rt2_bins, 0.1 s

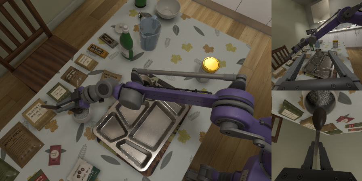R 844 -75 157, 76 46 -46, -50 86 2, 15. L 471 123 285, 18 -98 -7, -98 -17 -11, 80. Camera 468 64 904, 13 -39 -91, -94 -34 1

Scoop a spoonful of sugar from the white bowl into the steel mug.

0 127 127 126 131 125 130 255 128 128 128 128 128 128 0
